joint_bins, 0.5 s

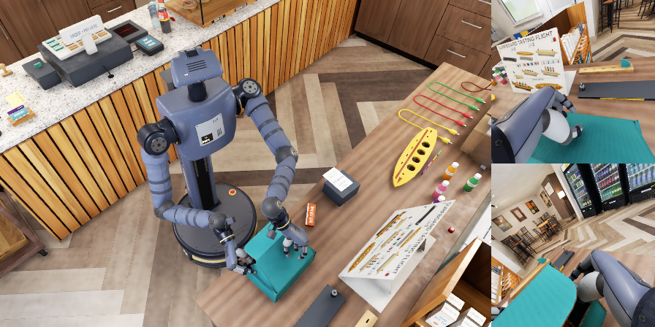R joints 15 14 -21 109 -18 -57 111, 640 -165 120, 77 50 -41, 54 -84 0, 0, tips 15 37 124, 17 52 125, 6 45 63, -10 43 56, -22 41 51. L joints 68 -2 -57 64 15 -93 94, 695 -25 154, 21 -23 -95, -75 -66 0, 14, tips 15 -26 124, 15 -67 126, 7 -44 74, -10 -40 66, -21 -39 60. Torso joints 683. Base. Camera 1026 -455 1349, -51 35 -78, 59 81 -2

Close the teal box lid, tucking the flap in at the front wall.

127 128 128 129 128 128 128 1 128 120 131 126 139 131 128 128 128 128 128 128 128 128 128 127 130 128 131 127 126 129 38 128 128 128 128 128 128 128 128 128 128 128 128 128 128 128 128 128 128 128
